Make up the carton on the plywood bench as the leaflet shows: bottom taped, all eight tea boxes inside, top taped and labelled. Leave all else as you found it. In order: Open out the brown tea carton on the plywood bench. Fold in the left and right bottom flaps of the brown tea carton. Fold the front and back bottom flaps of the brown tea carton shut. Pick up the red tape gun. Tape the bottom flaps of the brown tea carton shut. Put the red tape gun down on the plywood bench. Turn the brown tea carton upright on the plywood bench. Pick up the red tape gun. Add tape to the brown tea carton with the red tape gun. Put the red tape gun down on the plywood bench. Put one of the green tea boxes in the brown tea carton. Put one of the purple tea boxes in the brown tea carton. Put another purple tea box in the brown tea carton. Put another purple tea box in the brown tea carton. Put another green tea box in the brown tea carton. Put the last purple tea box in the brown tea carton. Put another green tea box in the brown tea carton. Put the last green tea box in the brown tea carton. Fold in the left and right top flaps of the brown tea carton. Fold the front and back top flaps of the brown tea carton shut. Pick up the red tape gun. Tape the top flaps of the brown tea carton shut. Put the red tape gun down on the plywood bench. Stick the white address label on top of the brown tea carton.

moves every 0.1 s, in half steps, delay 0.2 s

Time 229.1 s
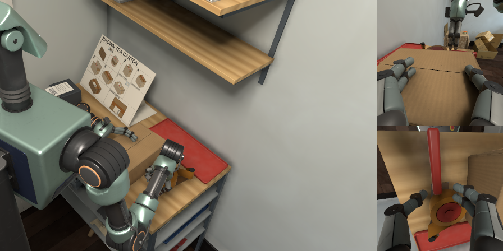C542 R514777462487599511427483566050t500466646i512533646m488533647e494743385 L478766498586528458454509412099t500559645i512442647m488443646e389742453

R497540499486500485500i500495500m500496500
R500526500490500489500t500513497i500492498m500491498
R500510500497500495500t500505500i500497500m500497500
Rt500508498i500493499m500492499
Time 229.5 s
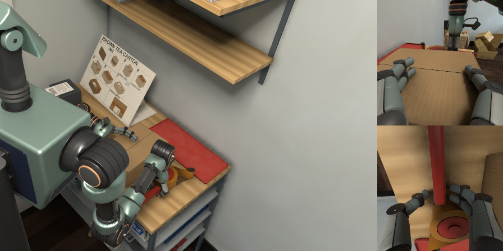C542 R514786462499600500426499567039t500471646i512527647m488527647e481745392 L478766498586528457454509412099t500559645i512442647m488442646e389742453

Rt500498501i500501501m500501501 Lt500507499
Rt500503501i500497501m500496501
Ri500497501m500496501
Rt500504500m500495500 Lt500508499m500499500
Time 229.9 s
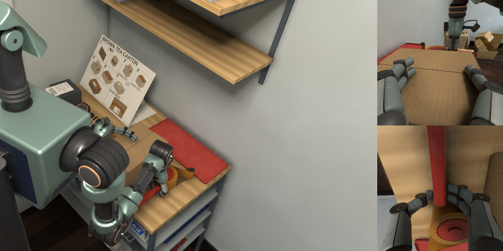C542 R514787462500600500426500567026t500478644i512522646m488521646e479745393 L478766498586528457454509412099t500559646i512442647m488442646e389742453

Rt500505500i500495500m500494500
R499500498t500505500i500494500m500494500 Lm500498501
Rt500499500m500494500
Rt500503499i500498499m500497499
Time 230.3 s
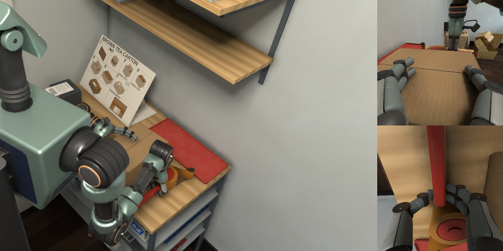C542 R514787462500600500426500567020t500481646i512518647m488517647e479745393 L478766498586528457454509412100t500559646i512442647m488443646e389742453

Rt500517493i500489495m500487494
Rt500530485i500480491m500479490
Rt500535480i500475488m500474487 Lm500498499
Rt500533481m500474487
Rm500473487
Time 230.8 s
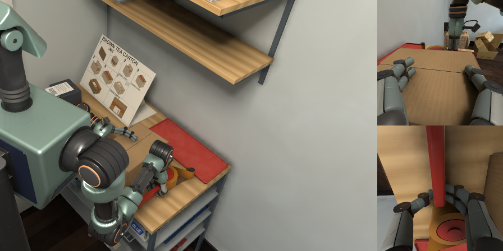C542 R514787462500600500426500567017t500482645i512516646m488515647e479745393 L478766498586528458454509412100t500559646i512442647m488442647e389742453

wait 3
Lt500509498
hold
Lm500498499
hold
hold
R499482507503508514500
R497464517503514528500
R502454521504516534500
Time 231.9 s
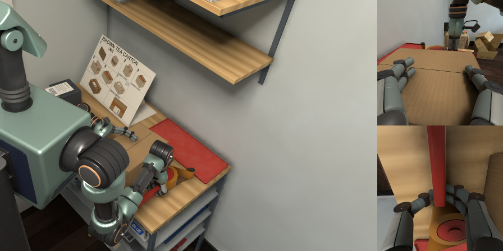C542 R514787462500600500426500567015t500483645i512516646m488515647e479745392 L478766498586528457454509412100t500559646i512442647m488442646e389742453

R501452520505518536500
R502452517505518536500t500530483i500473487m500471485 Lm500498500
R502452517505518538500
R506454517507518537500
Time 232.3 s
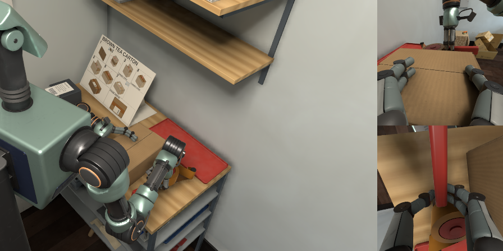C542 R513779466478597504436483575015t500484644i512516647m488516647e494743394 L478766498586528457454509412101t500560645i512442647m488442646e389742453

R508456516506518535500 Lt500508498
R512456514506518535500
R512458514506518535500
R515460513506518535500
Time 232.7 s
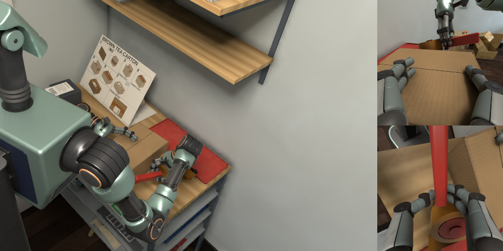C542 R514770470455588511453466581015t500484644i512516647m488516647e508739394 L478766498586528458454509412101t500560645i512442647m488442646e389742453

R516462510506518535500 Lt500507499m500498501
R518462509506518535500
R520460508506516535500
R521454507506516535500
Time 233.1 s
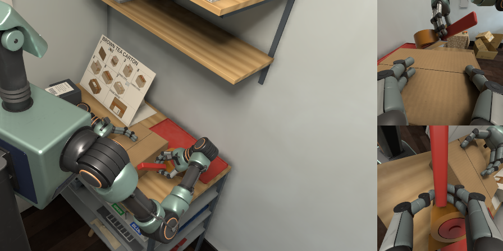C542 R517762473436574521475454585015t500484644i512516647m488516647e519733391 L478766498586528458454509412101t500560645i512442647m488442646e389742453

R523446506506518535500
R522434504505518533500 Lm500499499
R523424502505518533500
R524420499505516533500
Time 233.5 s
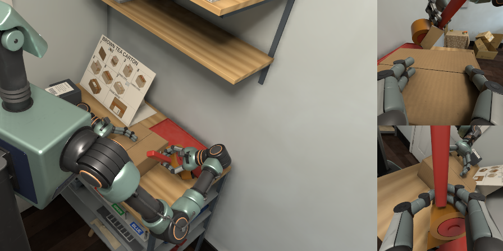C542 R522752475422554533500447585015t500484644i512516647m488516647e526729388 L478766498586528458454509412101t500559645i512442647m488441647e389742453

R526422498506516535500
R526426498508518534500
R525428496507518532500
R524430495505518533500
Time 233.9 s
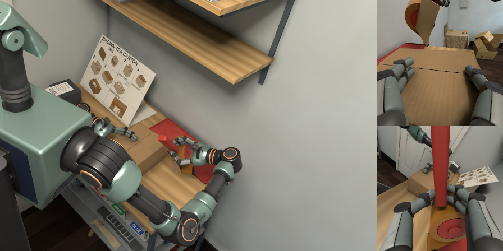C542 R527735476416532544524448582015t500484644i512516647m488516647e532723384 L478766498586528457454508412101t500559645i512442647m488441646e389742453

R521436498505516533500 Lt500507500m500499500
R514446515504514530500t500530484 Lm500499500
R502458539500510522500 Lm500501500
R488468569496506515500 Lt500506499
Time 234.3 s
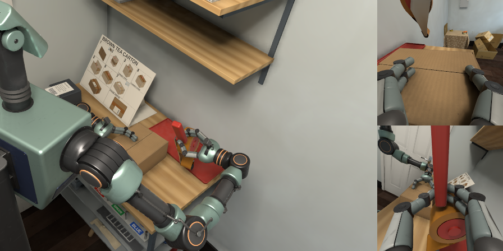C542 R533720476418509556547454576015t500484644i512516647m488516647e536718377 L478766498586528457453509412101t500559645i512442647m488441646e389742453

R478478594494502510500 Lm500501500
R471484604493502508500
R467486608492502506500
R462490602492500506500
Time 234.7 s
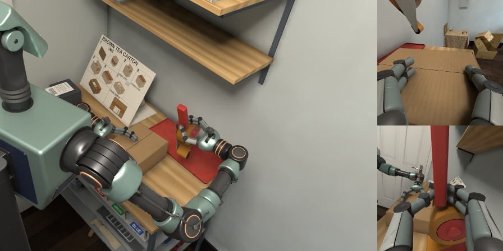C542 R532714489420500560556463575015t500484644i512516647m488515647e533723390 L478766498586528457453509412101t500560646i512442647m488442646e389742453

R457492598494500505500 Lt500505498
R449496595493502504500
R442498594493502504500
R438500590495500503500
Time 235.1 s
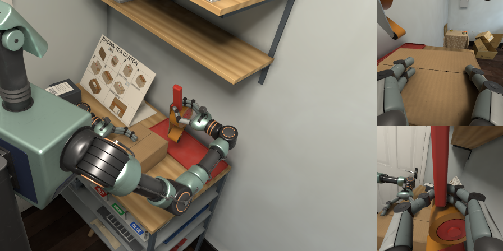C542 R525712512420499560558472577015t500484644i512516647m488515647e525724413 L478766498586528457453508412101t500560646i512442647m488442646e389742453

R444500580496500502500 Lt500505499
R464500549 Lm500501501
R485498519500502500500 Lt500504500
R496498502500502500500
